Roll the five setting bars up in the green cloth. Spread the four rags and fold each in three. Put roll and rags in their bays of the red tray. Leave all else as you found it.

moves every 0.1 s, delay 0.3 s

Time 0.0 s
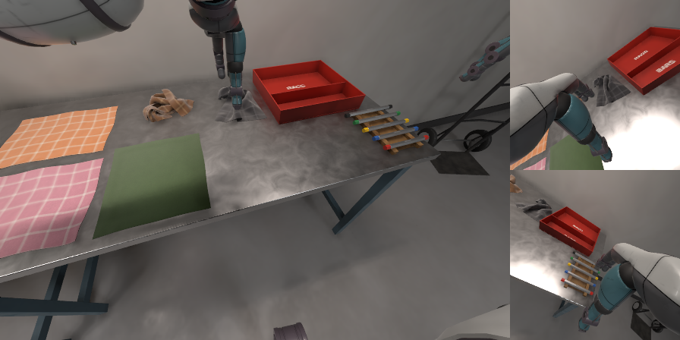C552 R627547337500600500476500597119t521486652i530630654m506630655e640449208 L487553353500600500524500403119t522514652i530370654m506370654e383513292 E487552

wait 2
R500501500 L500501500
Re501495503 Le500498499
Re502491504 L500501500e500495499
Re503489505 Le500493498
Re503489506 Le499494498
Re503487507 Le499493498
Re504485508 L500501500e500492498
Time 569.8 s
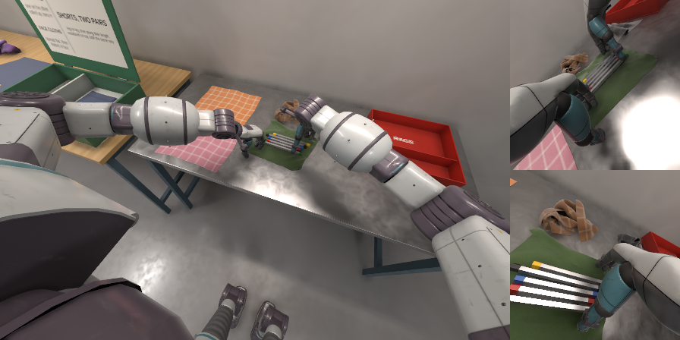C557 R554661390490599487560517578119t522486652i530628654m506631654e610599280 L498663381501600501431501428056t521480653i530405655m505404654e374574329 E524557

hold
Rm499502501
Lm501500500
hold
Rm500502500
hold
R501501500 L500502500
R501494500500498500500 L500497500t501500499i500499500
R501487500500496500500 L500491500
R501482501500495500500m500500499 L500486500t500500499m499500500
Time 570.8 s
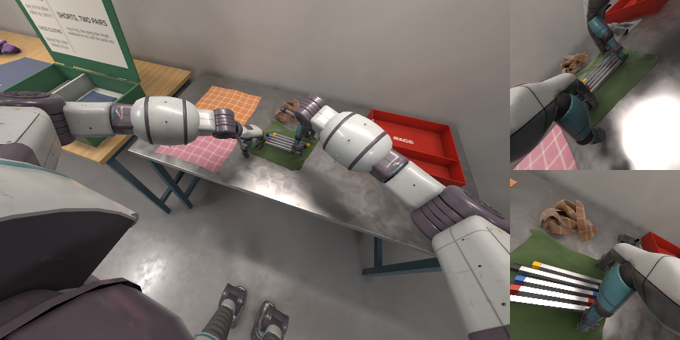C557 R554660390490599487560516578119t522486652i530628654m506630655e610599280 L498663381500600501431501428055t522480654i530405655m506404655e374574329 E524557

R500485500500494500500m500498499 L500487499500501500500t499500500
R499491500501492499500m500498500 L500492498
R499497501502491499500 L500496498
R499501502501489499500 L500499497
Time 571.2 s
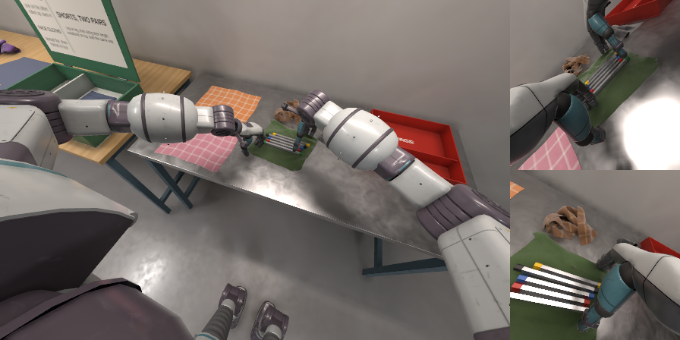C557 R554655390491599487556516581119t522486652i530628654m506632654e612597279 L498659381501600501431501428055t522479653i530404655m506404655e373573329 E524557

R499501502501488499500 L500499497
R499501503502487499500e508495498 L501499495
R498501504502486500500 L501499494
R498501505502485500500 L501500493
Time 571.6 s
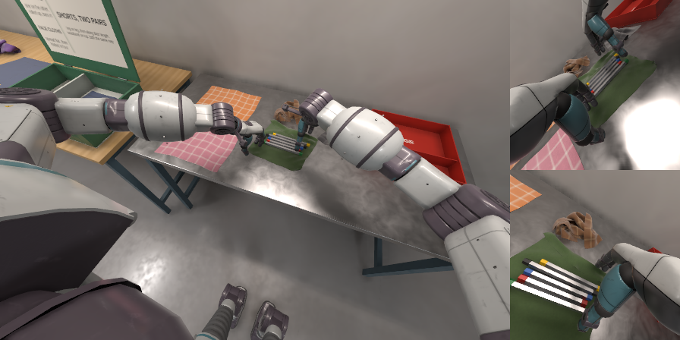C557 R554653390495599488543513589119t522486652i530628654m506630655e614595279 L498657380501600501430501429055t522479653i530404655m505404655e372572329 E524557

R498500506503484499500 L502499493
R498502506503483499500 L502500493
R498503506503482499500 L503500494
R498502507502482499500 L504500495
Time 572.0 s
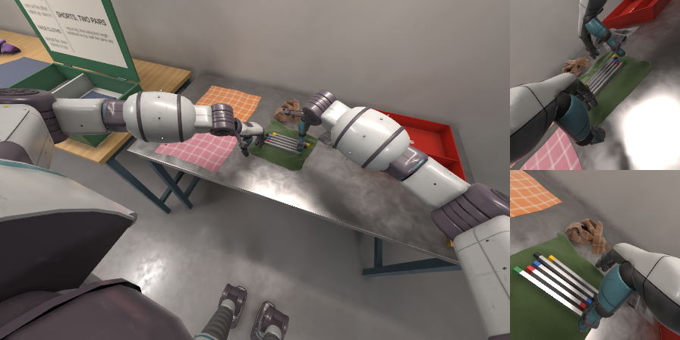C557 R553653392498599490524510597119t522486652i530628654m506630655e617593278 L498657377500600501430501429055t522479653i530404655m505404655e372572328 E524557

R498502507502482499500e505492500 L505500495
R497502507503481499500e504491501 L505500496500499500500
R498501507503481499500 L506500497
R497501507502481500500 L507501497500499500500
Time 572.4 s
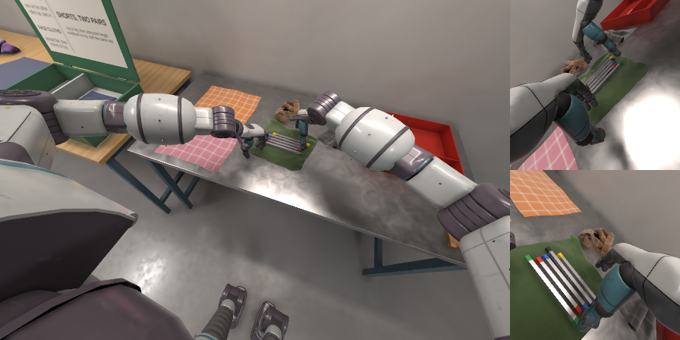C557 R552654395503600494498506600119t522486652i530628654m506630655e618591277 L499656375501600501430501429055t522479653i530404655m505404655e372572328 E524557

R497502507502481500500 L509502496499498500500
R498502508503481499500 L512501495499497501500e510505507
R498502508503482499500 L514501495499496501500e513506508
R498502508502482499500 L515501495500495501500e514508508
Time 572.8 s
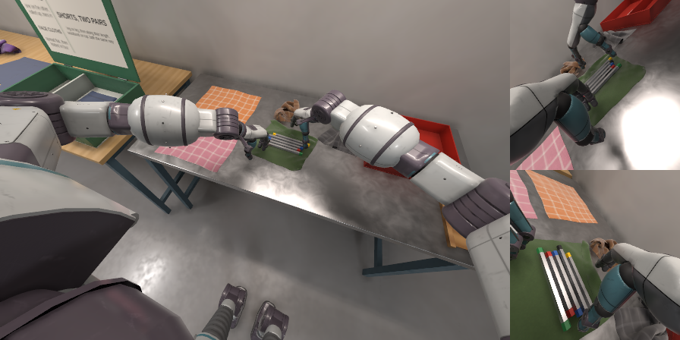C557 R552655399506600499471503596119t522486652i530628654m506630655e620588279 L502657374501600501431501428055t522479653i530404655m505404655e374574329 E524557

R497501507502482499500 L516502494499495501500
R497502507502483500500 L517502493499495501500
R499502507502484500500 L517501494499495501500
R499501507502484499500 L517502494499494501500
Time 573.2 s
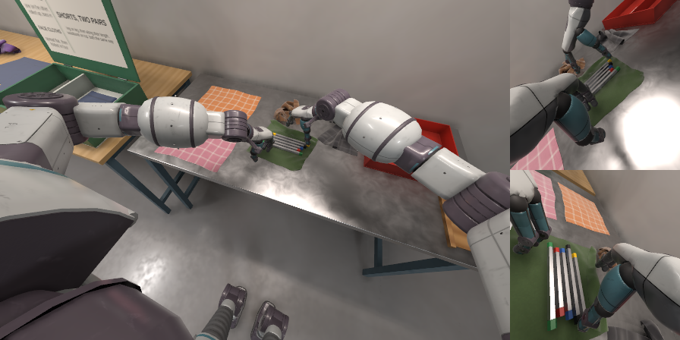C557 R551655402508600505446500584119t522486652i530628654m506630655e619586280 L508657371500600499436499423055t522479653i530404655m505404655e379576332 E524557

R498501506502485499500 L517502494499494501500
R498501505502487499500 L516502495499494501500
R499501505501489499500e493498506 L514501495499495501500
R499501505501490499500e493498506 L513502495500496501500
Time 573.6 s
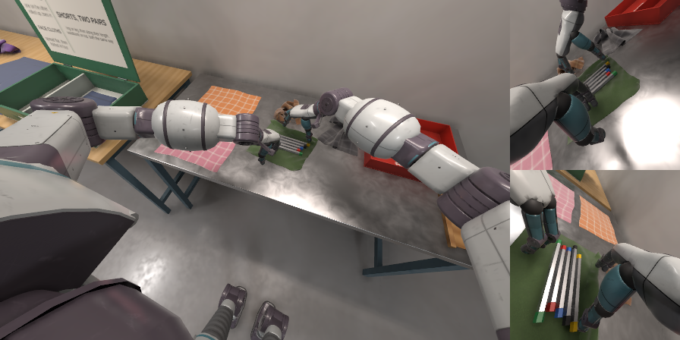C557 R550655405508599510428499569119t522486652i530628654m506630655e616585283 L515658368499600497442497418055t522479653i530404655m505404655e386581335 E524557

R499500504501491500500e493500505 L511501496500496501500
R499502502501493500500e494502503 L509502497
R500500502501495500500 L506500498500498500500
hold
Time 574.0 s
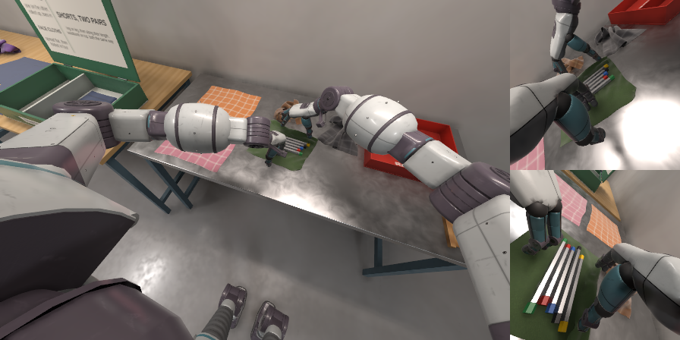C557 R549656407507599513418498557119t522486652i530628654m506630655e613585286 L521658367498600496448496415055t522479653i530404655m505404655e393586337 E524557

hold
hold
hold
R500501500
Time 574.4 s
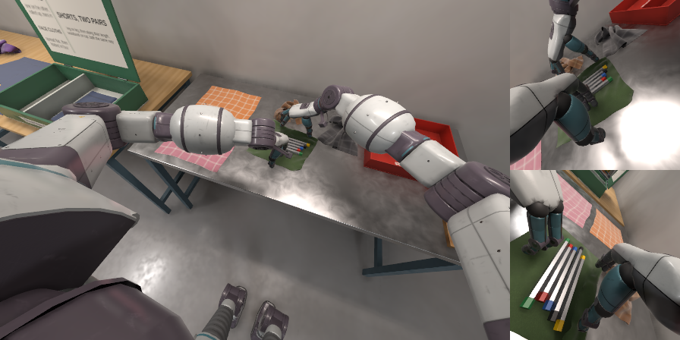C557 R549656408506599514414498552119t522486652i530628654m506630655e612586287 L523659366498600496451495413055t522479653i530404655m505404655e396588338 E524557

hold
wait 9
R500503501 L500504500
R500507501 L500507500
R500510501 L500510500
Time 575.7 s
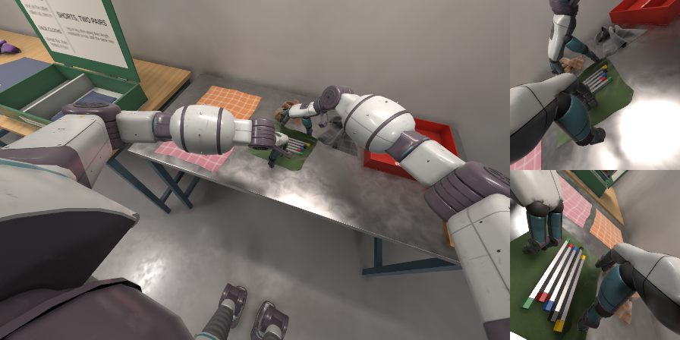C557 R549656408506599514415498552119t522486652i530628654m506630655e612586287 L523659366498600496450495413055t522479653i530404655m505404655e396588338 E524557

R500511501 L500509500
R500512501 L500508500
R500512500 L500506501
R501509500 L500504501
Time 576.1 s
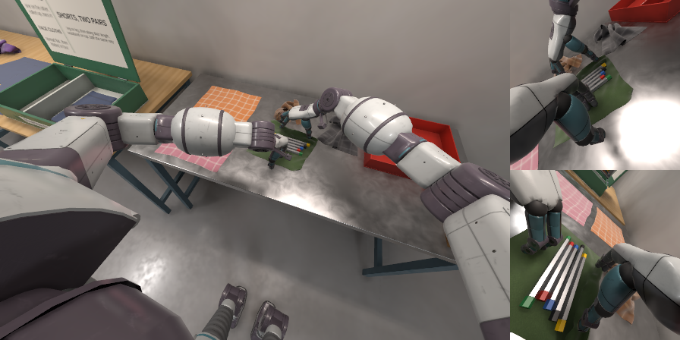C557 R549659409506599514415498552119t522486652i530628654m506630655e611587287 L523662366498600496450495413055t522479653i530404655m505404655e396589337 E524557

R501506501 L499504500
R500504501 L499504498499500501500i500499500m501499500
L498504497
L496504494m501499500
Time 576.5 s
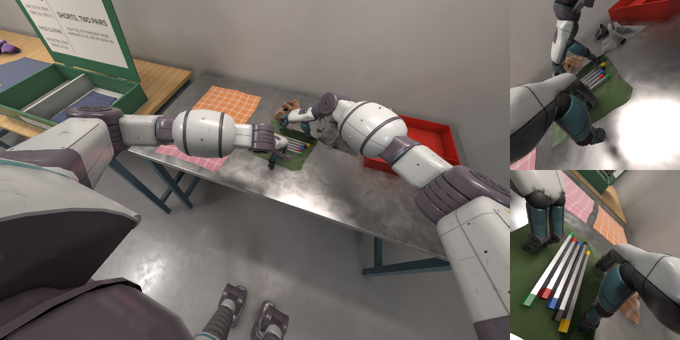C557 R549663409506599514414498552119t522486652i530628654m506630655e609590287 L523663366498600496450496413054t522479653i530405654m505405654e396590337 E524557

L495504491e496498499
Rt500501501i500502500 L494504488e495498499
Ri500502499 L493504486i500502501
Rt500502500i500502499 L492504484m499500501
